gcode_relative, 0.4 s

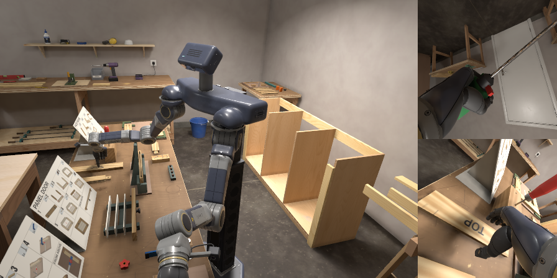R 372 -673 71, 0 0 -100, -36 -93 0, 79, tips 15 0 125, 21 94 125, 4 94 126, -13 94 122, -27 92 108. L 572 700 457, 24 90 36, -50 -20 84, 0, tips 17 -36 119, 21 -50 123, 5 -43 120, -12 -45 120, -28 -58 109. Base. Camera 697 890 924, -56 -72 -42, -80 60 3

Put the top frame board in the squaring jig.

T1 G91 G1 X-5.7 Y-13.4 Z-12.8 A-0.5 B-0.1 C0.0 S79.2
